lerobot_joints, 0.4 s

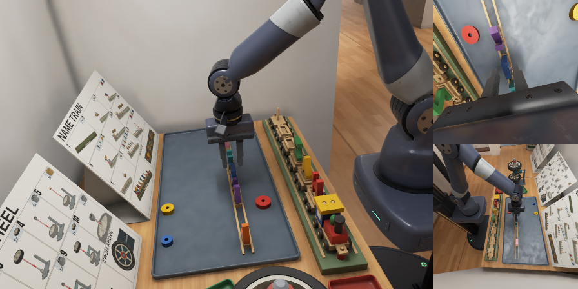R joints 11 34 94 0 52 77, 479 -83 91, 1 0 -100, 100 3 1, 28. Torso joints 448. Base. Camera 518 661 601, -1 -85 -52, -99 7 -10
{"j1.pos": 11.3, "j2.pos": 33.6, "j3.pos": 93.9, "j4.pos": -0.1, "j5.pos": 51.9, "j6.pos": 77.3, "grip.pos": 26, "t1.pos": 447.7, "forward.pos": 0.0, "left.pos": 0.0, "turn_left.pos": 0.0}

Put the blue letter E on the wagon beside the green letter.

{"j1.pos": 11.5, "j2.pos": 37.5, "j3.pos": 95.2, "j4.pos": -0.1, "j5.pos": 46.7, "j6.pos": 77.6, "grip.pos": 26, "t1.pos": 447.8, "forward.pos": 0.2, "left.pos": -0.2, "turn_left.pos": 0.0}
